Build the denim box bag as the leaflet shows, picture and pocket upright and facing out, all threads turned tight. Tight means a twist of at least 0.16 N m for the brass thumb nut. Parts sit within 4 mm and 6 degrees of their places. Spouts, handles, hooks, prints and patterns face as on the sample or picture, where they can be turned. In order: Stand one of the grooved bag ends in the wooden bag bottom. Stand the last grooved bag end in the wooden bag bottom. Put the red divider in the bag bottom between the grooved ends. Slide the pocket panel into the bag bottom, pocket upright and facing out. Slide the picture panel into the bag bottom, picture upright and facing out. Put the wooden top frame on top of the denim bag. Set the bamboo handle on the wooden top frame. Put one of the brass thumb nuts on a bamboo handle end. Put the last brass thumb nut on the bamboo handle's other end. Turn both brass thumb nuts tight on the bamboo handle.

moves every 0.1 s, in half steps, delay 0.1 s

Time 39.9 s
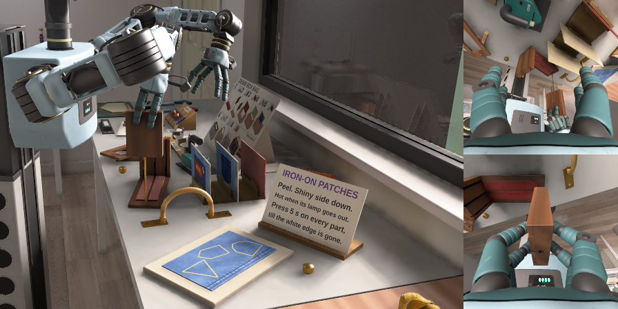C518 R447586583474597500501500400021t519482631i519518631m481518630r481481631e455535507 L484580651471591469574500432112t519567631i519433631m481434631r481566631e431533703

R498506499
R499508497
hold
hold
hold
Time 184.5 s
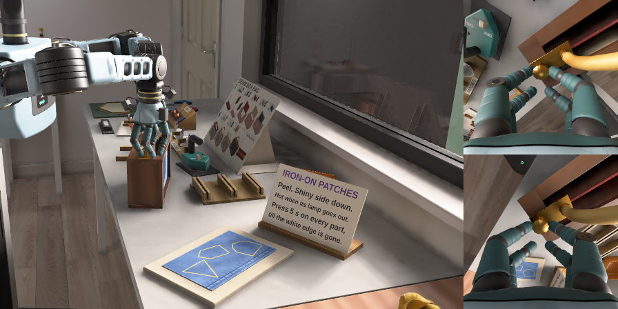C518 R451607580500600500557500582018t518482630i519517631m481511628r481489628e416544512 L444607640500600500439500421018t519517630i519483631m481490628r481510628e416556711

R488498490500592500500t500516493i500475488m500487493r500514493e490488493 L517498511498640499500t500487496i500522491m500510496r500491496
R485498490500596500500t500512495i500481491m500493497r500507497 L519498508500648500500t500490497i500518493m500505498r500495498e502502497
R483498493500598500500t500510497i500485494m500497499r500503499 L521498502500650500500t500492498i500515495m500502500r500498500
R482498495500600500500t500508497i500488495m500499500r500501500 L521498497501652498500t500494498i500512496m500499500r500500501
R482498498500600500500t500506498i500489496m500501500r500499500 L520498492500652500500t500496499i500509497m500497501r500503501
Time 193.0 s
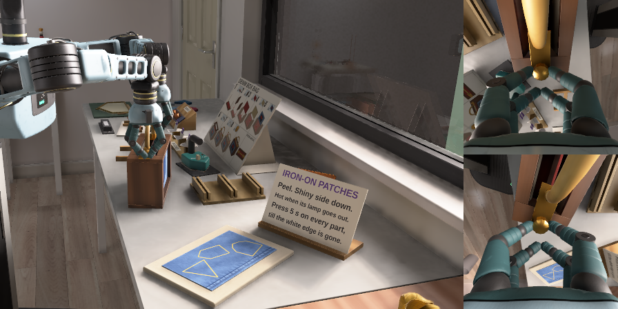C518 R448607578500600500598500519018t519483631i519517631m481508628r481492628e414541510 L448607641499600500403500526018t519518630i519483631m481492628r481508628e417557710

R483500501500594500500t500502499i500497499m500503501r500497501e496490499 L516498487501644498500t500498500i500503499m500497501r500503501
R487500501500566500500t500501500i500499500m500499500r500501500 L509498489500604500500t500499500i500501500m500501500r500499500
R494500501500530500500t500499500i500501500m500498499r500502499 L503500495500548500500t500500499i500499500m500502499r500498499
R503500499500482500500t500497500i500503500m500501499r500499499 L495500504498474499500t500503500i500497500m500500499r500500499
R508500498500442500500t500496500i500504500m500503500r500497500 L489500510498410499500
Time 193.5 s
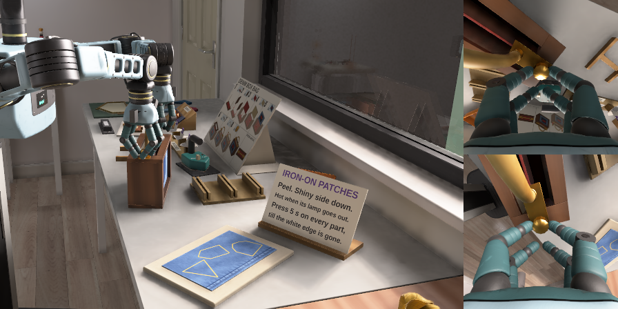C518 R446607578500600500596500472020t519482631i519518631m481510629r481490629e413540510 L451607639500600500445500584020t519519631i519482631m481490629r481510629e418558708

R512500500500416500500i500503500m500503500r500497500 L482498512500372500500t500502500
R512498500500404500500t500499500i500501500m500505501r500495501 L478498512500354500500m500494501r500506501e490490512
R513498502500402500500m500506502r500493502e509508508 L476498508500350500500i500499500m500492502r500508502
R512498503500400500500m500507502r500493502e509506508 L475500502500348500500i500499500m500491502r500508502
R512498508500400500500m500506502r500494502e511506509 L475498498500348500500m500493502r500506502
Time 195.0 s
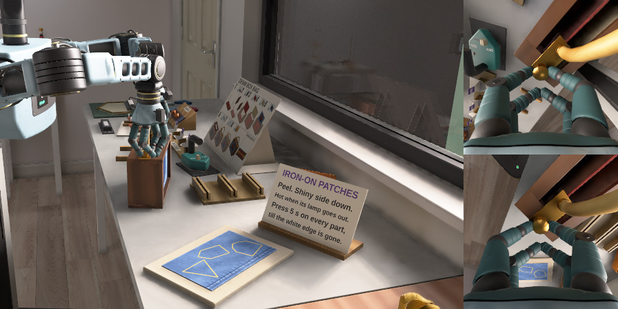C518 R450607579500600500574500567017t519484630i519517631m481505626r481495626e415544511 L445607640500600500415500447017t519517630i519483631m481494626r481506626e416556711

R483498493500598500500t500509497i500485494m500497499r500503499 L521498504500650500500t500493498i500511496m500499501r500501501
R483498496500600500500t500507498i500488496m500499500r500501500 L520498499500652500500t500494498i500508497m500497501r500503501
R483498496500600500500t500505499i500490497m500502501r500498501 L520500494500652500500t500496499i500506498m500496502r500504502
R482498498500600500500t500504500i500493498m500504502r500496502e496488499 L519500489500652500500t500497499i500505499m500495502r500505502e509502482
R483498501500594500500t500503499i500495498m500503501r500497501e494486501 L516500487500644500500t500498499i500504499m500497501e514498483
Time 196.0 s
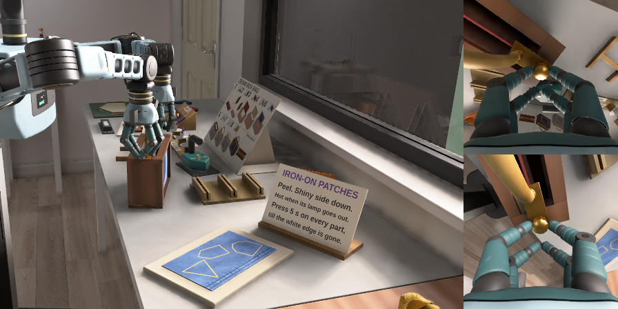C518 R446607578500600500598500478023t518480630i519519631m481509628r481491628e413541510 L451607639500600500437500578023t519520631i519481631m481490628r481510628e418558709

R512500500500404500500 L478498512500354500500t500501500i500498500m500493501r500507501
R512500503500402500500t500500501m500507502r500493502e508508505 L476498508500350500500m500492502r500508502
R512500503500400500500i500501500m500508503r500492503e509506508 L475498502500348500500r500508502
R512498508500400500500m500509503r500491503e511506509 L475500498500348500500m500495502r500506502
R512498508500402500500e511508509 L476500494500348500500m500497501
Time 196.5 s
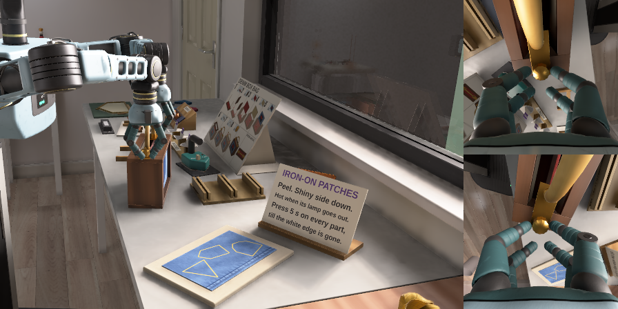C518 R449607578500600500594500535026t518479631i519521631m481515629r481485629e415542510 L447607641500600500400500501028t519522631i519478631m481482629r481518630e416557711

R511498509500404500500t500499500r500496501e511508512 L478498490500352500500m500497501
R508500510500412500500t500504500i500496500m500498500r500502500 L482498488500364500500t500495500i500505500m500502501r500497501e502490497
R504500508500438500500t500508497i500487496m500487496r500512496 L488498490500406500500t500492498i500512496m500511497r500489497e502490497
R501500503500472500500t500504500i500496500m500497500r500503500 L492500495500456500500t500496500i500504500m500503500r500497500
R497498498500516500500t500508497i500487495m500488495r500512495 L501500503500526500500t500491497i500514495m500513495r500486495
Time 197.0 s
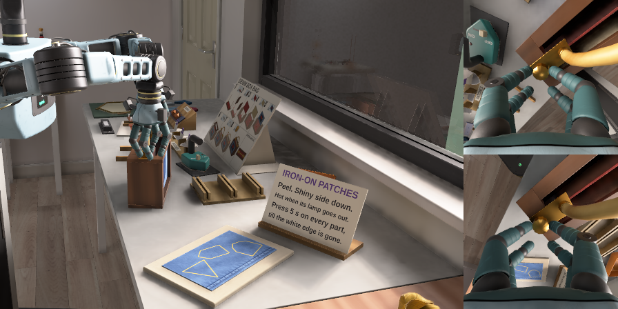C518 R451607580500600500553500585020t518482630i519518631m481514630r481485630e417544512 L444607639500600500444500417019t519518630i519482630m481484630r481516630e416556710

R493498493500554500500t500514495i500477490m500482492r500518492 L506498509498582499500t500484493i500524489m500521490r500479490
R488498490500580500500t500515493i500475488m500480490r500520490 L513498513500622500500t500483492i500527486m500523488r500477488
R485498490500592500500t500514495i500479491m500489495r500511495 L517498511500640500500t499486494i500523490m500513494r500487494
R484498492500598500500t500511497i500484494m500495499r500505499e491488492 L519498508500648500500t499489497i500519493m500506498r500494498e502504497
R483498493500598500500t501507499i500489497m500500501r500500501 L519498503500650500500t499492498i500515495m500503500r500497500e505500492
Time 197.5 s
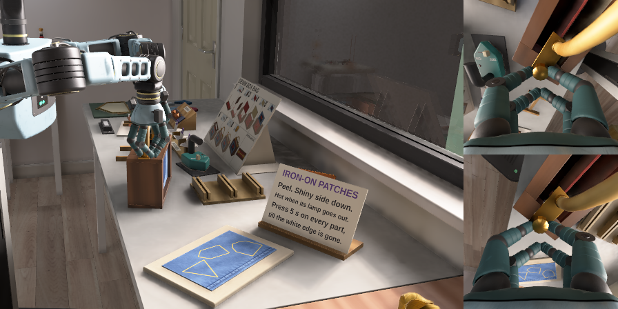C518 R450607579500600500583500556017t518483630i519516630m481506626r481494626e415543511 L446607641500600500406500465017t519516630i519483630m481494626r481506626e416557711

R483498496500600500500t501503500i500495499m500505503r500495503 L520498499500652500500t500493498i500513496m500501500r500499500
R482498498500600500500i500495499m500505502r500495502 L520500494500652500500t500495499i500510497m500498501r500502501
R483500501500600500500t500503499i500496499m500505502r500495502e496488499 L519500489500654500500t500497499i500508497m500496501r500504501
R484500502500594500500t500503499i500497499m500502501r500498501e496486499 L517500489500646500500t500498500i500505499r500503501
R489500502500566500500t500501500i500499500m500499500r500501500 L512500493500604500500t499500500i500501500m500501500r500499500
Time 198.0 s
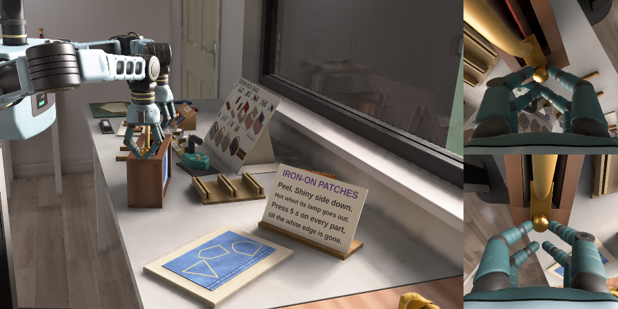C518 R447607578500600500600500491019t519482631i519517631m481511629r481489629e413541510 L450607640500600500422500563015t519516630i519485630m481491628r481508628e418558708

R494500501500530500500t500499500i500501500m500498499r500502499 L506500499500548500500t500502500i500497500m500501499r500499499
R502500501500482500500t500496500i500504500m500501499r500499499 L497500505498472499500t500504500i500495501m500499500r500501500
R508500498500442500500t500495500i500506500m500503500r500497500 L489500510499410497500t500505500i500494500m500497500r500503500
R512500500498416499500i500504500m500504500r500496500 L482498512500372500500i500496500
R512498500498404499500t500499500m500507501r500494501 L478498512500354500500t500501500m500493501r500508501
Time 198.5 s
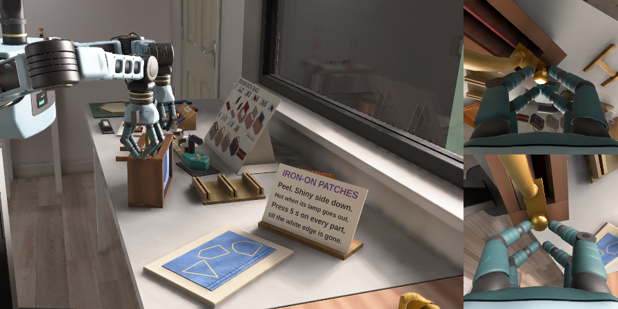C518 R447607578500600500599500489027t519478631i519521631m481512629r481488629e414542510 L450607640500600500425500566024t519520631i519480631m481490628r481510628e417558709

R512498503500402500500m500507501r500493501e509506508 L474498507500350500500i500499500m500492502r500509502e491492511
R512498503500402500500t500501500m500507502r500493502 L475500502500348500500t499500500m500492502r500509502e493488507
R513500506500402500500m500505501 L475500498500348500500m500494502e496488502
R512498508500406500500 L476498496500356500500t500501500
R507498507500430500500r500498500 L482498495500394500500
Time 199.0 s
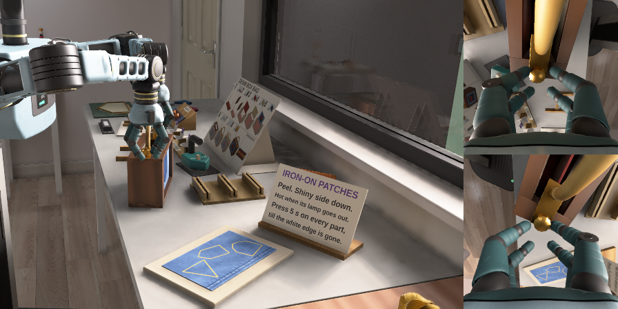C518 R449607578500600500588500548028t519478631i519522631m481519631r481480631e415543511 L447607641500600500402500480028t518521631i519477631m481481630r481519630e416556711

Rm500501500 L488498497
Rr500499500 Li500503500
hold
Li500504500
hold
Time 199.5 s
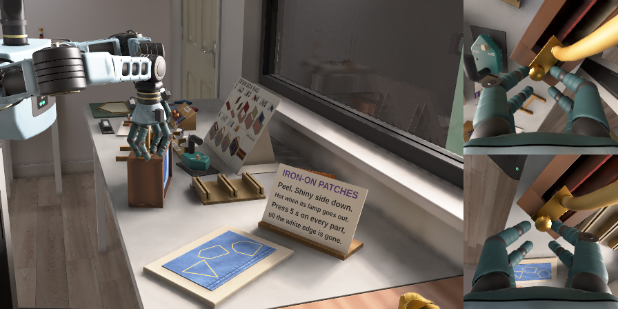C518 R451607579500600500570500572028t519478631i519522631m481521631r481479631e416544511 L445607640500600500422500438029t519522631i519477631m481480631r481520630e416556711

Rt500495500i500505500m500506500r500495500 Lt500505500i500499499m500494500r500506500
Li500498499
Li500497499r500505501
hold
hold
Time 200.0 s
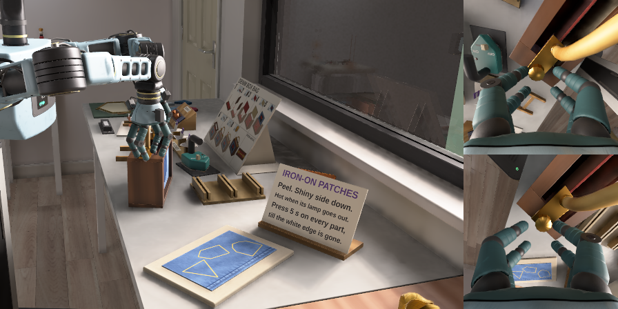C518 R450607579500600500570500572037t519473631i519527631m481526631r481474631e416544511 L444607640500600500422500438036t519526631i519474631m481474631r481526631e416556711

L497498501500498500500m500499500r500501500
R499498502500496500500 L497498501500496500500
R499498504500486500500 L497498501500478500500
R499500509500474500500 L497500501500460500500
R501500513501464498500 L496500499500444500500
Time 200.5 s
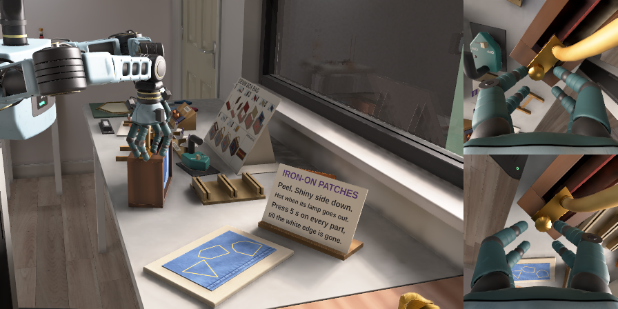C518 R451607580500600500567500575038t519473631i519527631m481527631r481474631e416544512 L444607640500600500425500433037t519527631i519474631m481474631r481527631e416556711

R501500513501460498500t500505500i500495500m500496500r500505500 L497500498500440500500t500496500i500504500m500504500r500495500
R501500510500470500500 L497500498500454500500
R499500504i500495500m500496500r500504500 Lt500496500i500504500m500504500
Rt500504499i500495499m500495499r500505499 Lt500493498i500512497m500512497r500488497
Rt500501500i500499500m500498500r500501500 Lt499500500i500501500m500501500r500499500
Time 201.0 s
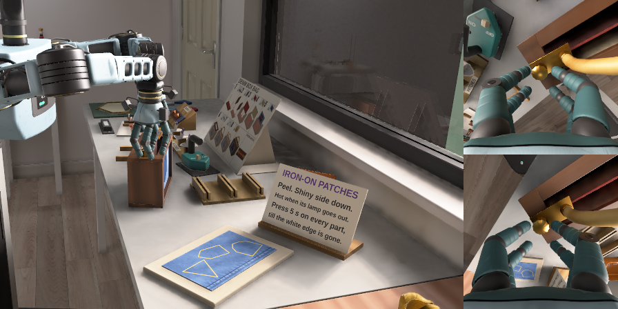C518 R451607581500600500550500586028t519478631i519522631m481523631r481478631e417545513 L444607640500600500450500414026t519522630i519479630m481479630r481521631e416556711

Lt500491497i500514495m500514495r500485495
L497498501t500502501i500497501m500496501r500504501
hold
Rr500499500 Li500495502m500493503
Lt500502501i500497501
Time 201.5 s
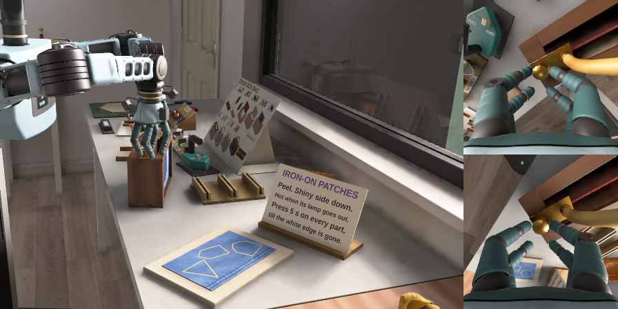C518 R451607582500600500550500587027t519479631i519522631m481522631r481479631e417545513 L444607640500600500450500413026t519521631i519479631m481480630r481520630e416556711

Li500499501
hold
Li500501500
Rt500504500i500496500m500496500r500504500 Lt500495500i500505499m500504500r500496500
L497500501498502499500t500491498i500514496m500513496r500488497
R497498498501506498500t500502500i500498500m500499500r500501500 L499500502498510499500t500496500i500504500m500504500r500497501
R495498497501530498500t500508497i500488496m500489496r500511496e497490498 L504500505500548500500t500491496i500516494m500515494r500486495
R491498492500558500500t500513495i500480492m500481493r500519493 L508498510500590500500t500491496i500517493m500512495r500488495
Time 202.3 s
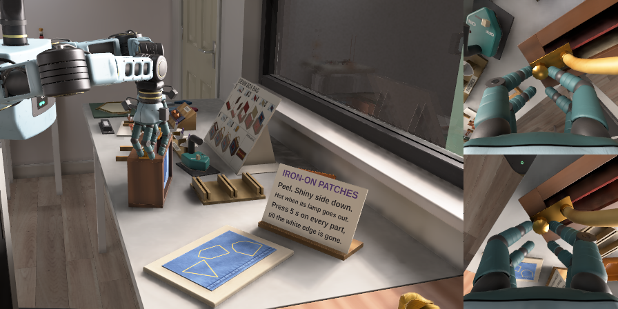C518 R451607581500600500552500586022t519481631i519519631m481519631r481481631e417544513 L444607640500600500447500415020t519517631i519482631m481486630r481515630e415556711

R488498490500582500500t500514494i500479491m500481492r500520492 L512498510500624500500t500491497i500516494m500511496r500490496
R486498488500592500500t500513495i500481492m500488495r500512495 L517498511500640500500t500493499i500512496m500502500r500498500
R485498490500598500500t500510497i500485494m500498499r500503499 L519498508501648498500t499495499i500509497m500498501r500502501
R484498492500598500500t500507498i500489496m500501501r500499501e492488495 L519498503501652498500t499495499i500507498m500497502r500503501
R484498495500600500500t500505499i500491497m500504502r500496502 L520500499501652498500t499496499i500505499m500496502r500504502
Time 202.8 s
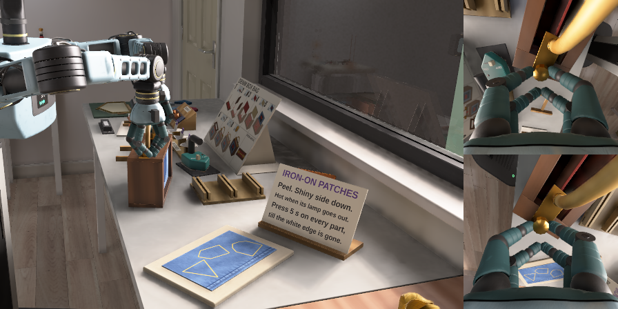C518 R449607580500600500586500551017t519484630i519517631m481506626r481494627e416543511 L447607642500600500403500474017t519517631i519483630m481493627r481508628e415557712

R483498496500600500500t500504499i500493498m500505502r500494502 L521500497500652500500t499497499i500504499m500495502r500505502
R482498498500600500500t500503499i500495499m500506502r500494502 L520500492500652500500t500498499i500503499m500495501e511498483
R483498501500594500500t500502499i500497499m500504501r500496501e494488498 L518500488500644500500i500502500m500497501
R487498501500566500500t500501500i500499500m500499500r500501500 L509500489500604500500t500499500i500501500m500501500r500499500
R493498500500530500500t500499500i500501500m500497499r500503499 L503498495501548498500t500501500i500499500r500499499
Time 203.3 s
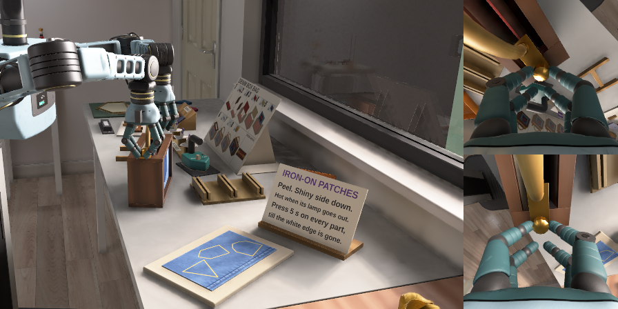C518 R446607579500600500598500479019t519482631i519518631m481512629r481488629e414540511 L451607641500600500435500576019t519518631i519482631m481487630r481513630e418557709

R501500498500482500500t500497500i500503500m500500499r500501499 L495500504501474498500t500503500i500497499m500500499r500501499
R508500498500442500500t500497500i500504500r500498500 L488500511500410500500t500504500i500496500m500497500r500503500
R512500500500416500500m500503500r500498500 L482498512500372500500m500497500r500503500
R513500502500404500500i500501500m500505501r500494501 L478498512500354500500t500501500i500499500m500493501r500506501
R513498502500402500500m500507502r500493502e509508508 L476498508500350500500m500493501r500506501
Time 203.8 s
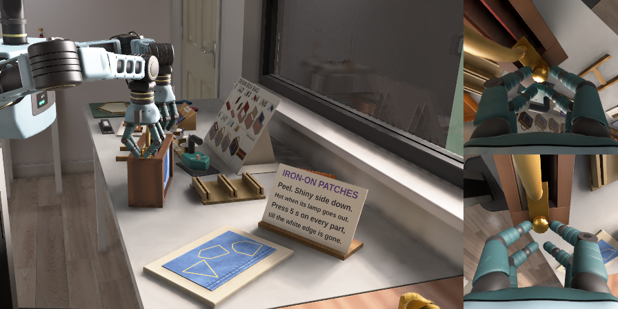C518 R447607579500600500600500502027t519479631i519522631m481512628r481488629e415542511 L450607642500600500413500550027t519522631i519479631m481486629r481515629e416557710

R512500503500400500500m500507502r500492502e509506508 L475498502500348500500m500493501r500506501
R512498508500400500500m500506502 L475500498500348500500
R511498509500406500500r500496501 L476500494500356500500r500502501
R507498507500432500500 L482500495500394500500i500500501
Li500501500
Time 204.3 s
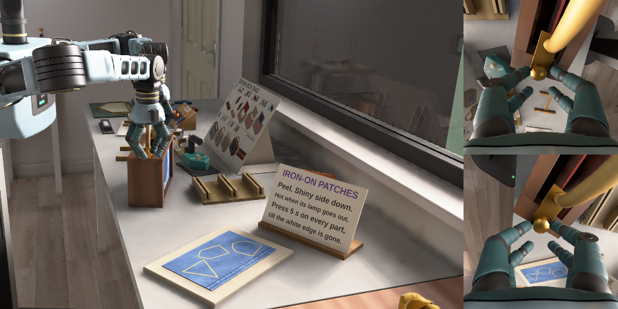C518 R450607580500600500577500564026t519479631i519521631m481520630r481480631e416543512 L446607642500600500412500453027t519521631i519478631m481479630r481521631e415556712

R500500500500484500500 Li500501500
hold
hold
Rm500501500
R497498501 L498498499500502500500
